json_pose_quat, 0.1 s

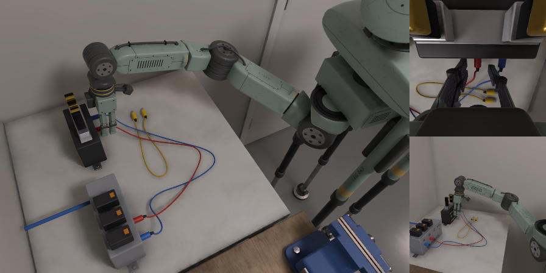R 830 -249 73, 13 1 -99, 13 -99 0, 44. Base. Camera 804 406 877, -25 -52 -81, -93 35 7
{"arm": {"position": [0.830, -0.249, 0.073], "rotation": [0.002, -0.996, -0.064, -0.065], "gripper": 0.044}, "base": [0.000, 0.000, 0.000]}

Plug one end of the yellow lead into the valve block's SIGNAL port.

{"arm": {"position": [0.811, -0.253, 0.099], "rotation": [-0.010, -0.996, -0.034, -0.087]}}
